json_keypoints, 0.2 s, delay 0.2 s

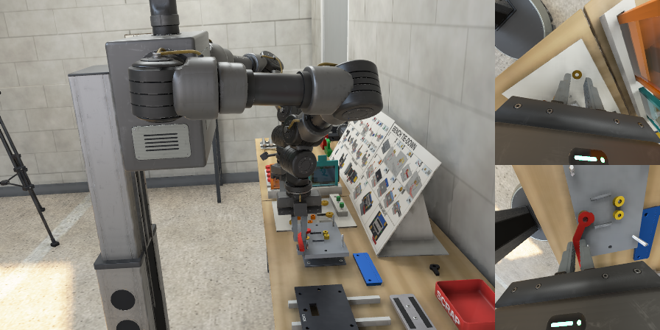R 343 -11 75, 0 0 -100, 100 0 0, 10. L 344 360 38, 0 0 -100, 70 71 0, 26. Base. Camera 232 -1069 637, -1 95 -32, 100 -1 -6
{"right": {"points": [343.5, -11.3, 195.0, 328.2, -11.3, 75.1, 358.4, -11.4, 75.0]}, "left": {"points": [344.2, 360.6, 157.9, 360.1, 376.4, 37.8, 327.9, 343.9, 38.0]}, "base": [0.0, 0.0, 0.000]}

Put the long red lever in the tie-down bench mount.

{"right": {"points": [343.6, -10.1, 186.5, 333.2, -10.1, 66.5, 353.5, -10.0, 66.5]}, "left": {"points": [344.3, 360.5, 157.8, 360.1, 376.3, 37.7, 328.0, 343.8, 37.9]}, "base": [-0.1, 0.0, 0.000]}
